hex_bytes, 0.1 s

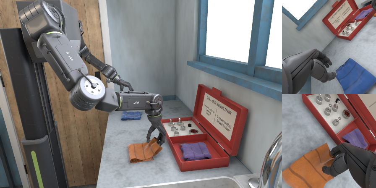R 28 459 765, -49 86 -13, 83 51 22, 22, tips 13 22 104, 18 56 105, 4 57 105, -11 57 102, -23 59 92. L -109 362 1209, 14 99 -1, -99 14 8, 23, tips 13 -22 104, 17 -57 105, 3 -57 105, -11 -57 102, -23 -58 92. Base. Camera 514, -1 28 96, 100 5 0

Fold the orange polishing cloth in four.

8047F47C6793804808B7A800800800800800800800800800800800800800800800800800800800800800B84800800800800800800800800800800800800800800800800800800
